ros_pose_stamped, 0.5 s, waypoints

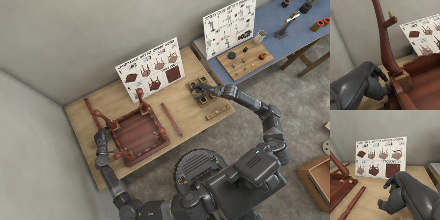R 533 -121 134, 10 70 -71, 99 -3 10, 20, tips 15 22 124, 15 71 125, 6 43 74, -10 40 66, -21 39 60. L 620 451 48, 46 -42 -78, -86 0 -50, 4, tips 16 -33 124, 16 -59 125, 6 -45 63, -10 -43 56, -22 -42 51. Base. Camera 239 257 1181, 27 -16 -95, -50 -87 0
right_pose: {position: {x: 0.5329, y: -0.1211, z: 0.1345}, orientation: {x: -0.650, y: -0.658, z: -0.305, w: 0.228}}
right_gripper: {position: 0.0204}
right_thumb: {thumb_x: 0.0154, thumb_y: 0.0218, thumb_z: 0.1240}
right_index: {index_x: 0.0154, index_y: 0.0714, index_z: 0.1254}
right_middle: {middle_x: 0.0063, middle_y: 0.0430, middle_z: 0.0741}
right_ring: {ring_x: -0.0102, ring_y: 0.0400, ring_z: 0.0659}
right_little: {little_x: -0.0212, little_y: 0.0388, little_z: 0.0595}
left_pose: {position: {x: 0.6197, y: 0.4513, z: 0.0485}, orientation: {x: -0.628, y: 0.705, z: -0.327, w: 0.033}}
left_gripper: {position: 0.0038}
left_thumb: {thumb_x: 0.0160, thumb_y: -0.0333, thumb_z: 0.1239}
left_index: {index_x: 0.0164, index_y: -0.0591, index_z: 0.1252}
left_middle: {middle_x: 0.0062, middle_y: -0.0451, middle_z: 0.0626}
left_ring: {ring_x: -0.0103, ring_y: -0.0428, ring_z: 0.0557}
left_little: {little_x: -0.0220, little_y: -0.0417, little_z: 0.0512}
base: {forward: 0.0000, left: 0.0000, turn_left: 0.000}

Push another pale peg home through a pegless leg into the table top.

right_pose: {position: {x: 0.5331, y: -0.1208, z: 0.1344}, orientation: {x: -0.650, y: -0.658, z: -0.305, w: 0.228}}
right_thumb: {thumb_x: 0.0153, thumb_y: 0.0220, thumb_z: 0.1240}
right_index: {index_x: 0.0146, index_y: 0.0706, index_z: 0.1253}
right_middle: {middle_x: 0.0065, middle_y: 0.0428, middle_z: 0.0737}
right_ring: {ring_x: -0.0102, ring_y: 0.0399, ring_z: 0.0659}
right_little: {little_x: -0.0209, little_y: 0.0388, little_z: 0.0596}
left_pose: {position: {x: 0.6195, y: 0.4475, z: 0.0491}, orientation: {x: -0.628, y: 0.705, z: -0.327, w: 0.033}}
left_gripper: {position: 0.0000}
left_thumb: {thumb_x: 0.0170, thumb_y: -0.0443, thumb_z: 0.1204}
left_index: {index_x: 0.0179, index_y: -0.0492, index_z: 0.1217}
left_middle: {middle_x: 0.0062, middle_y: -0.0452, middle_z: 0.0626}
left_ring: {ring_x: -0.0106, ring_y: -0.0422, ring_z: 0.0562}
left_little: {little_x: -0.0213, little_y: -0.0409, little_z: 0.0515}
